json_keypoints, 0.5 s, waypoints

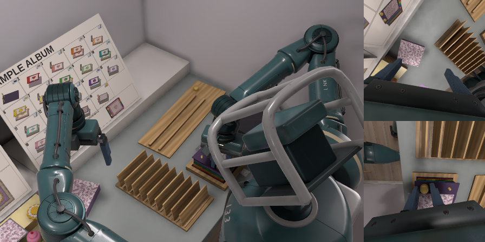R 305 -192 67, 0 1 -100, 95 32 1, 28. L 545 77 154, -13 -3 -99, -84 -53 13, 110. Base. Camera -120 503 1037, 45 -55 -70, -77 -63 0
{"right": {"points": [304.2, -193.1, 187.1, 281.9, -199.8, 67.0, 327.5, -184.7, 67.3]}, "left": {"points": [560.0, 80.5, 272.6, 490.3, 42.2, 161.8, 599.0, 110.9, 145.5]}, "base": [0.0, 0.0, 0.000]}

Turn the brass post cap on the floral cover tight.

{"right": {"points": [304.2, -192.8, 187.3, 300.3, -215.7, 67.1, 309.2, -168.5, 67.4]}, "left": {"points": [560.0, 80.4, 272.6, 490.3, 42.2, 161.8, 599.1, 110.9, 145.5]}, "base": [0.0, 0.1, 0.000]}
